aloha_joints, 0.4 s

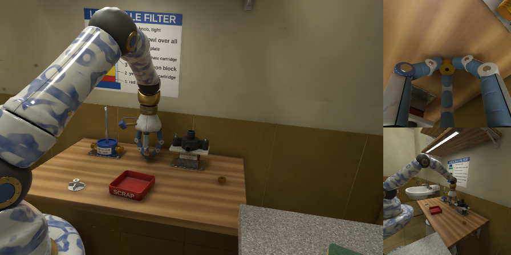R joints 38 43 26 85 -21 58 -2, 553 -189 23, -1 0 -100, 100 -7 -1, 18, tips 0 -17 146, 15 8 146, -15 9 146. Torso joints 454. Base. Camera -298 -274 414, 95 -7 -32, -5 -100 7
[0.666, 0.746, 0.460, 1.479, -0.366, 1.018, -0.039, 0.13, 0.000, -0.017, 0.146, 0.015, 0.008, 0.146, -0.015, 0.009, 0.146, 0.454, 0.000, 0.000, 0.000]

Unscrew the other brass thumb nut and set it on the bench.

[0.660, 0.756, 0.450, 1.483, -0.366, 1.001, -0.013, 0.02, 0.000, 0.000, 0.138, -0.005, -0.003, 0.134, 0.005, -0.005, 0.133, 0.454, 0.000, 0.000, 0.000]
